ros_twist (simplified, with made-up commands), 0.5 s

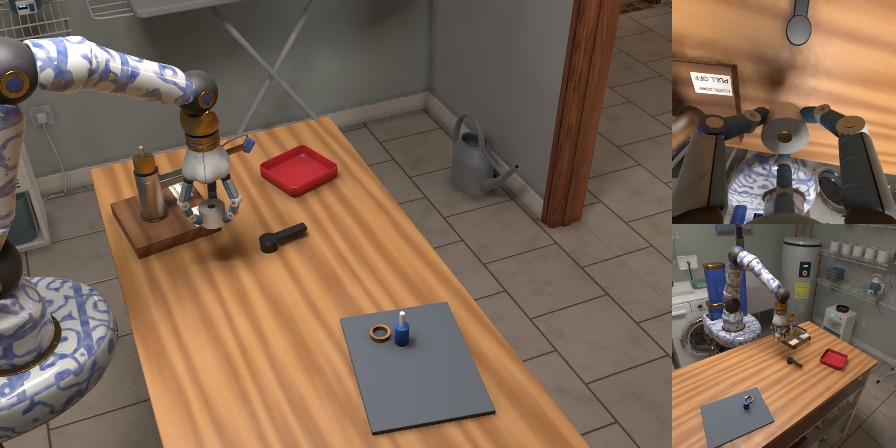R 453 94 962, -1 0 -100, -28 -96 0, 41, tips 0 -27 145, 24 15 146, -26 16 146. Base. Camera 238 -1134 1847, 28 75 -60, 93 -38 -3

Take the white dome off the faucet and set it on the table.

twist: {linear: {x: 0.001, y: -0.002, z: -0.154}, angular: {x: -0.01, y: 0.00, z: -0.37}}
gripper: {position: 0.026}
thumb: {thumb_x: 0.000, thumb_y: 0.000, thumb_z: 0.002}
index: {index_x: 0.000, index_y: 0.000, index_z: 0.000}
middle: {middle_x: 0.000, middle_y: -0.001, middle_z: -0.002}
cmd_vel: {linear: {x: 0.000, y: 0.000}, angular: {z: 0.000}}
